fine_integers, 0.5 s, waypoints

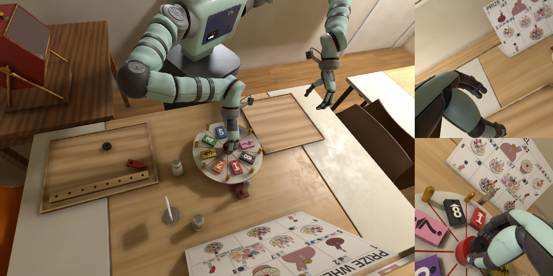R 494 -287 99, 0 0 -100, 78 -63 0, 29, tips 13 17 105, 18 59 105, 3 60 105. L 596 43 192, -9 -28 -96, -94 33 -1, 57, tips 13 -4 104, 18 -74 105, 4 -74 105. Base. Camera 684 -635 706, -37 42 -83, 68 73 7
49362,-28657,9920,-28317,-13545,-7,2928,1330,1734,10488,1763,5894,10524,266,5951,10537,59593,4300,19154,16671,-23610,2617,5744,1272,-421,10425,1768,-7421,10503,372,-7430,10541,0,0,0

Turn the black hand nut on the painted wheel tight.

49063,-28676,9896,-18728,-25128,109,3956,1321,1282,10486,1763,6394,10524,357,6490,10536,59563,4247,19184,16680,-23620,2609,5787,1283,-416,10424,1764,-7441,10502,376,-7449,10543,-10,-2,0
